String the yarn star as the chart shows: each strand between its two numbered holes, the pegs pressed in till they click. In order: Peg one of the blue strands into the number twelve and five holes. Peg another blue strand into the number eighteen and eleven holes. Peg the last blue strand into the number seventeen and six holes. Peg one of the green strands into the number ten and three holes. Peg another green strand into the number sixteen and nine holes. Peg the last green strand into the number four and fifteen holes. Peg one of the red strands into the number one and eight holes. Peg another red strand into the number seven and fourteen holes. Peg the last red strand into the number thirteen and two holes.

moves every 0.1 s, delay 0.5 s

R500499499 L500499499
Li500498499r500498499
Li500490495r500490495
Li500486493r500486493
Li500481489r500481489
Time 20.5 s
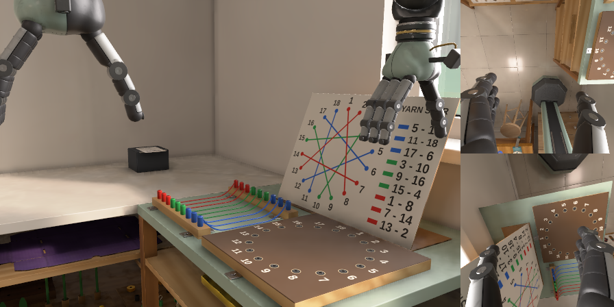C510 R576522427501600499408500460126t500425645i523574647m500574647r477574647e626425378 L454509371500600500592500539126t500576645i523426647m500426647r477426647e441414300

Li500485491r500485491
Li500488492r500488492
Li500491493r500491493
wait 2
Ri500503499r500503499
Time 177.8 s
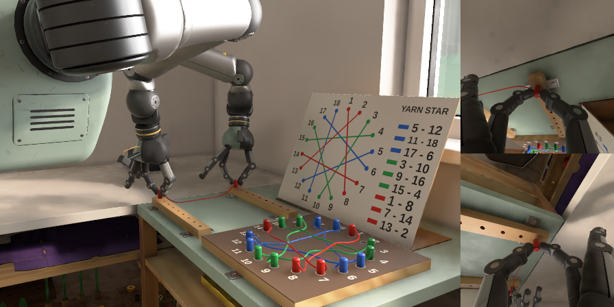C510 R455568510509596525418493557007t500485644i523590639m500510646r477597634e501469451 L504568538494596473600508506007t500513645i523406636m500488646r477405635e441470531

R500494498r500493503 L499495499
R500494498i500498501r500494503 L499494499
R500494499i500498501r500496502 L499493498i500501501r500502501
R500492499 L499491498
R500488498 L500488498
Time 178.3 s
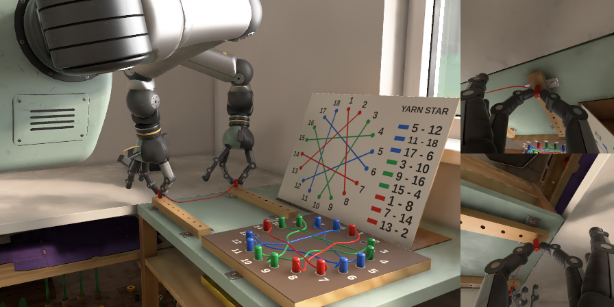C510 R455568510509596525418493557007t500486644i523588640m500510646r477587640e501469451 L505568538494596473600508506007t500513645i523417643m500488646r477412641e441470531

R501480496 L500480498
R503473493500499500500e506482492 L500473497500498500500r500502501
R511473481500495500500 L501472495500493500500
R521476468500492500500 L503476492500488500500
R529484460500490500500 L503484490500484500500
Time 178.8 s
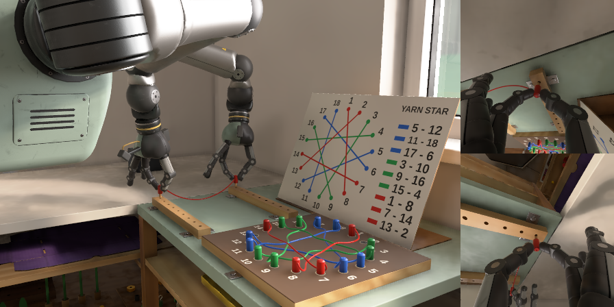C510 R455564510509596525418493557007t500486644i523583643m500510646r477578644e502467450 L504565538494596473600508506007t500513645i523422645m500488646r477416643e440468531

R532492458500489500500 L502492488500482500500
R534497458499488500500e541497457 L500497487499482501500
R535499459499488500500e538498453 L499498486499482500500
R536499460500488500500 L498499484500482500500
R537499462500488500500 L497499482500482500500
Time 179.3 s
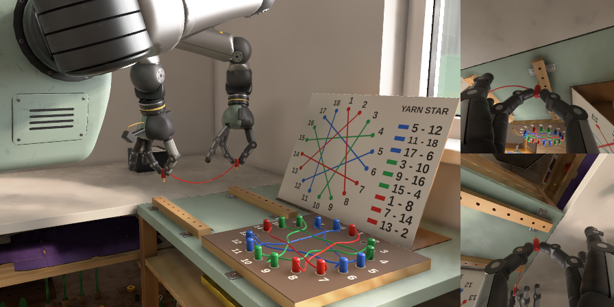C510 R460552502507596526414493551007t500486644i523583643m500510646r477578645e510459442 L505552537497596473598507516007t500513645i523422645m500488646r477418644e437462532

R539500463499488500500 L497499480500482500500
R540500465499488500500 L496499479500482500500
R539500468500488500500e518506440 L496499477500482500500
R540499469500488500500 L495500475500482500500
R540499472500489499500 L495499474500482500500
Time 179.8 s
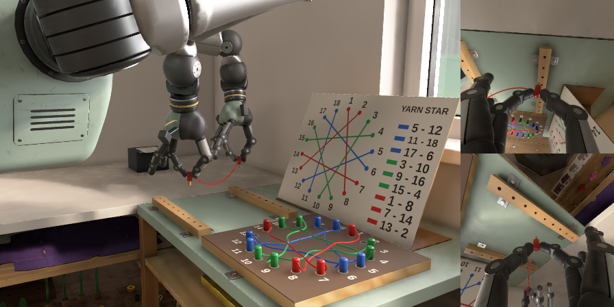C510 R478550480501596527405493530007t500486644i523583643m500510646r477578645e532457417 L506550530506596473587508548007t500513645i523422645m500488646r477418644e428464539

R540500473500488499500 L495499472500481500500e497504502
R539500476499488500500 L495500470499482500500e499503501
R539499478499488500500 L495499469499482500500e503503499
R538499480500488499500 L496499467500482500500
R539499481500488499500 L497499464500482500500
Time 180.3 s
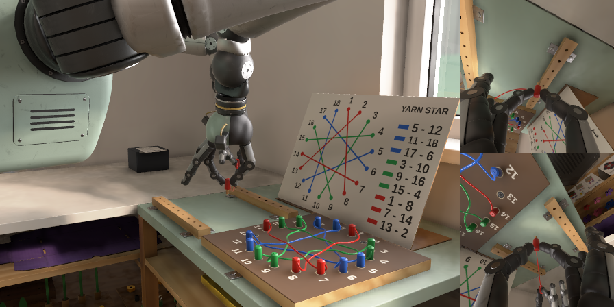C510 R500550461494596526401492508007t500486644i523583643m500510646r477578645e544461384 L504550518515596477565507575007t500513645i523422645m500488646r477418644e420468544

R538499482500488499500 L497500462500482500500
R537499485500488499500 L498500461500481500500
R535499487500488499500e498498494 L499500460500481500500
R534499488499488500500e499496499 L501499458500482500500e532490479
R533499489500488500500e500497503 L502499457500482500500e534482473
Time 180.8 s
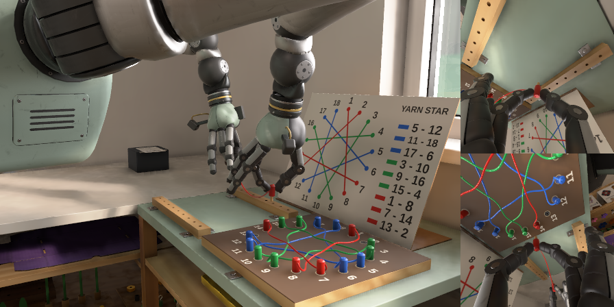C510 R522550448489596524401492485007t500486644i523583643m500510646r477578645e544466359 L502550502522596484535507593007t500513645i523422645m500488646r477418644e420469544

R531499490500488499500 L503499455500481500500e536480467
R529500491500489499500 L504499454500481500500e537480461
R527500494500489499500 L506499454500482500500e536481456
R523503495500489499500 L508503457499483500500e533484453
R519506496499490499500 L510507459499484500500e530494455
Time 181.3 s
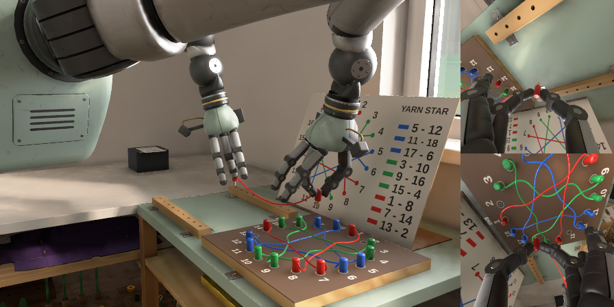C510 R543550439483596521407492463007t500486644i523583643m500510646r477578645e543466352 L502550480526596493501507600007t500513645i523422645m500488646r477418644e433468537

R512511497499492499500 L510511466500487500500e526505462
R506515499500494499500 L509515476500491499500e519510472
R500516500500496499500 L507516486500495499500e513512482
R497514501 L505515493
R496512501 L502512498
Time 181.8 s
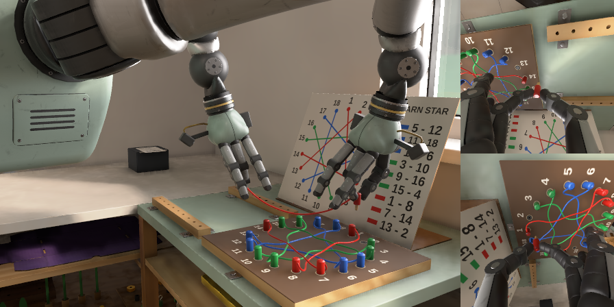C510 R559551435479596518418493443007t500486644i523583643m500510646r477578645e543465356 L506551455527596502467507594007t500513645i523422645m500488646r477418644e452457514

R497510500 L500510500499500500500
R498507500 L499507500
R498504500 L499504500
R499501500 L499502500
hold
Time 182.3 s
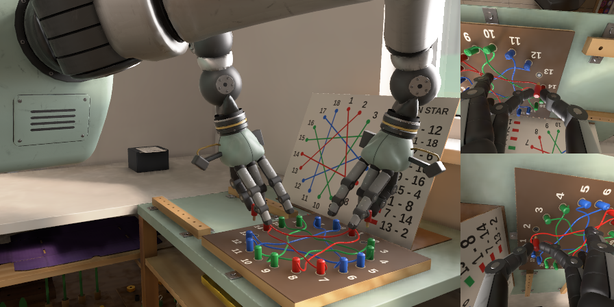C510 R563559434478596515424493435007t500486644i523583643m500510646r477578645e544467360 L511559443526596506453507588007t500513645i523422645m500488646r477418644e462461500

hold
R498499500
hold
hold
L498499501
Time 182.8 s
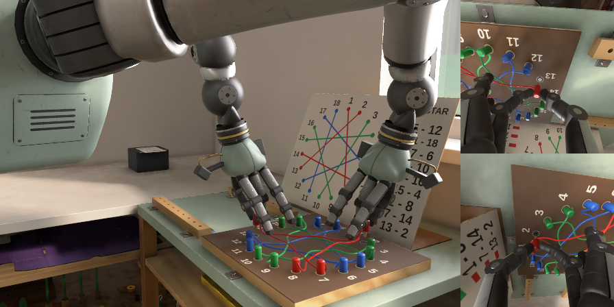C510 R562563434478597515424493436007t500486644i523583643m500510646r477578645e545469360 L511563443526596506453508588007t500513645i523422645m500488646r477418644e463464500

hold
L498499501
hold
hold
hold
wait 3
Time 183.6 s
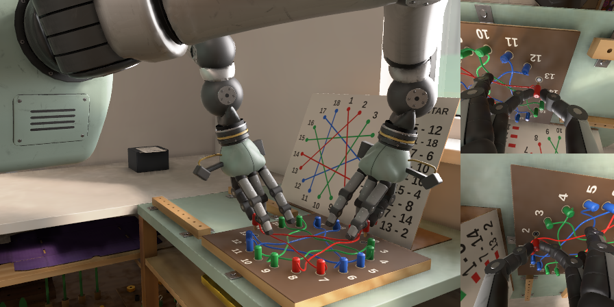C510 R562563434479597515424493436007t500486644i523583643m500510646r477578645e545469360 L511563444526596506453508588007t500513645i523422645m500488646r477418644e462464500

hold
R498502500 L499503500
R498504500 L499506500
R498504500 L498505500
R498503500 L498503500
R498503500 L499503500
R498503500 L499503500
R499504500 L499503500
R499504500 L498504500
hold
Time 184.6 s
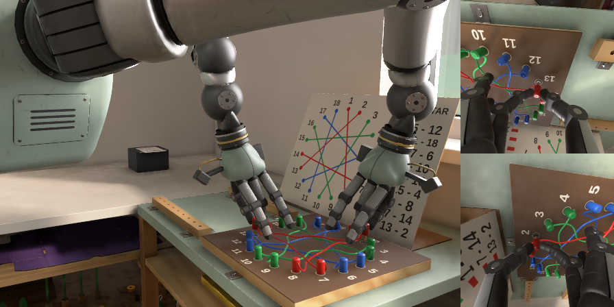C510 R562565434479597515424493436007t500486644i523583643m500510646r477578645e545470360 L511565444526596506453508588007t500513645i523422645m500488646r477418644e463465500

hold
hold
L499501500
hold
hold
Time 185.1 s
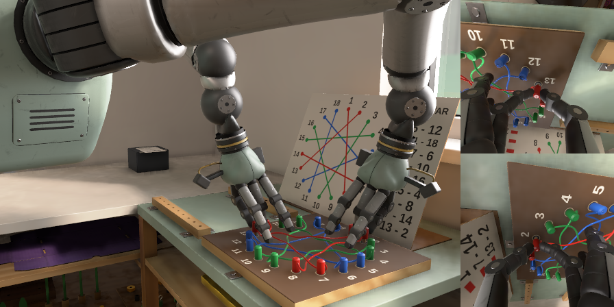C510 R562567434479597515424493436007t500486644i523583643m500510646r477578645e545471361 L511567444526596506453508588007t500513645i523422645m500488646r477418644e463467500

hold
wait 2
L498501501
R498500500t500517492m500474486r500502499 Lt500483492i500498499m500526487r500500499
Rt500525486i500500499m500463475 Lt500475486m500538476
Rt500526485m500461473r500501500 L498501500t500473484i500499499m500539473r500501500
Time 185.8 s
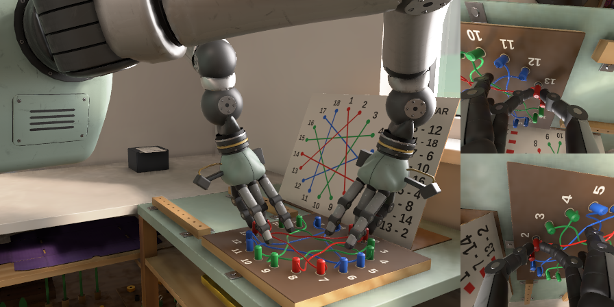C510 R562567434479597515424493436007t500486644i523583643m500510646r477578645e545471361 L511567444526596506453508588007t500513645i523422645m500488646r477418644e463467500

R499502499i500498501r500499501 L498503500r500502501
R499504499i500496502 L498505500t500474485i500501500r500503502
R499505500 L498506500
R499507500 L498508501i500501501
R499508500 L499508501
R499508499 L499507501
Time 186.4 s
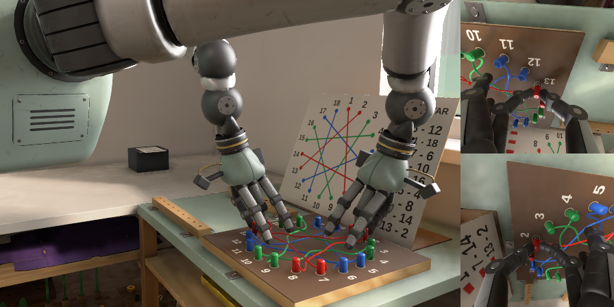C510 R562567434479597515424493436005t500487644i523582643m500510646r477580644e545471361 L511567444526596505453508588005t500512644i523421644m500489646r477419643e463467500

hold
hold
hold
hold
hold
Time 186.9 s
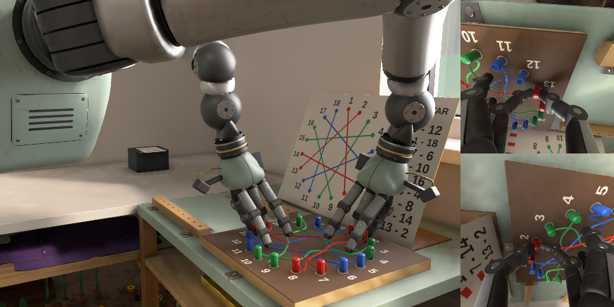C510 R561569434479597515424493436005t500488643i523578645m500510646r477578645e545472361 L511569444527596505453508588005t500511644i523422645m500488646r477422645e463468500

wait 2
R499502500t500520490m500467480 L498503500t500480490m500533481
R499500500t500508497m500486494 L498501500t500492497m500514495
Rt500499500m500499500 L499501500t500501500m500501500
Rm500499500 L499501500501499500500m500500499
Rt500499500m500500499 Lm500500499
R498499499 L498499500500500500500t500500499m500500499
R498493499t500498500m500501500 L498493500t500502500m500498500
R498486500t500494500i500507497m500507500r500507497 L498486499t500507500i500493496m500495500r500493496
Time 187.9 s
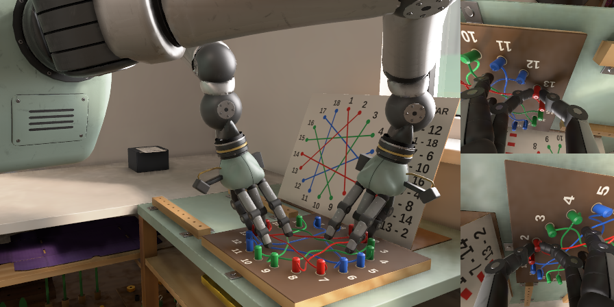C510 R562569434478597515424493436006t500487643i523578645m500511646r477578645e545472361 L511569444527596505453508588006t500511644i523422645m500488646r477422645e463468500

R497476499t500492500i500514492m500509500r500514492 L497476499t500509500i500486492m500494500r500486492e496484501
R496467498t500494501i500514492m500506500r500514492 L496468498t500506501i500484490m500496501r500486492e495480500
R492458495t500497501i500513491r500513492 L493459495i500487491r500487491e493473498
R489454492t500500501i500511491r500511492 L489455492i500490493r500489491e489461493
R486459490i500508493e493482488 L487459490i500493495r500491493e488459490
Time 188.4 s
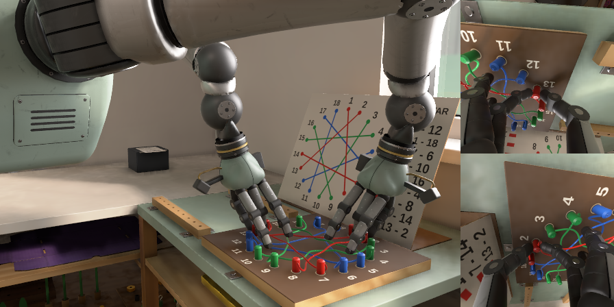C510 R562568434478597515424493436011t500484644i523578645m500513646r477578645e545472360 L511568444526596506453507588011t500514644i523422645m500485646r477422645e463468500

R485468489i500506495e492481489 L486468488i500495496e488464488
R488479491i500503498r500503497e494487491 L488479490500500500500i500497497r500497498e492476490
R491488494 L491488494
R495495497r500503498 L495495498i500498499
Rr500504496 L498498500
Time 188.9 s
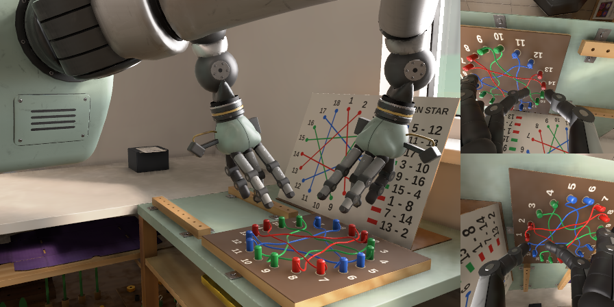C510 R559550432479597515424493436025t500478644i523597634m500520646r477597634e543464355 L508550442527596506453508588024t500521645i523404634m500480647r477404634e459453499

Rr500503498
R498499500
hold
hold
R498499501
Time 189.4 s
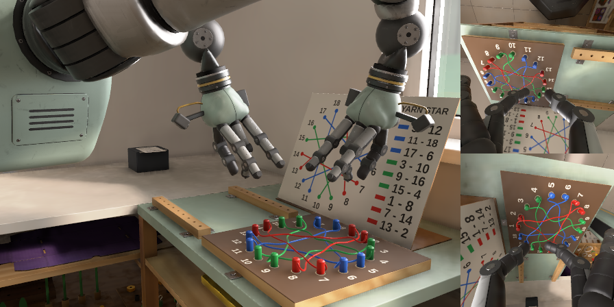C510 R554539427479597515424493436024t500479645i523603629m500520646r477600632e540459349 L503539437527596506453507588024t500522645i523398629m500480647r477397629e456442495

R497499501
R497499501
hold
hold
hold
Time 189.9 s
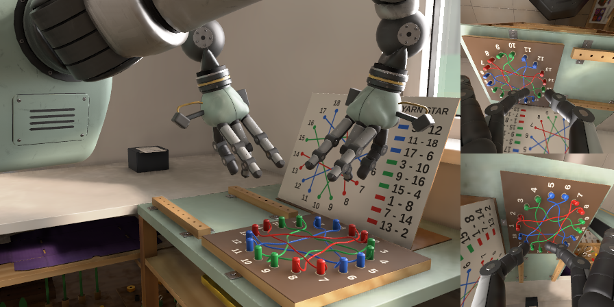C510 R554539428479597515424493436024t500479645i523602629m500520646r477602630e540459349 L503539437526596506453507588024t500522645i523397629m500480647r477397629e456442495

hold
hold
hold
hold
hold
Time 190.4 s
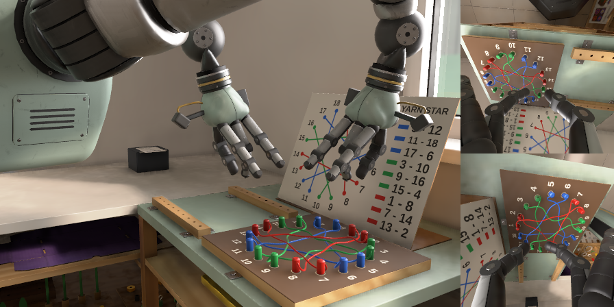C510 R553539428479597515424493436024t500479645i523602629m500520646r477602630e540459350 L503539437526596506453507588024t500522645i523397629m500480647r477397629e456442495

hold
hold
hold
hold
hold
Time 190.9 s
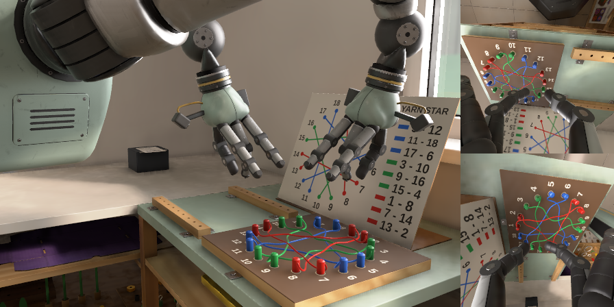C510 R553539428479597515424493436024t500479645i523602629m500520646r477602630e540459350 L503539437526596506453507588024t500522645i523397629m500480647r477397629e456442495

done
